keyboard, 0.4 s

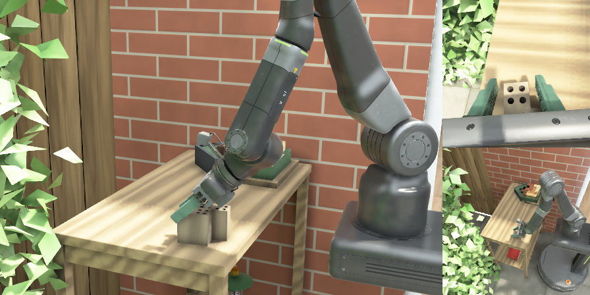R -77 458 1136, -71 68 16, 23 0 97, 52. Base. Camera 525, 0 27 96, 100 -1 0

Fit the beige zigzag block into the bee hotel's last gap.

> f4 x40
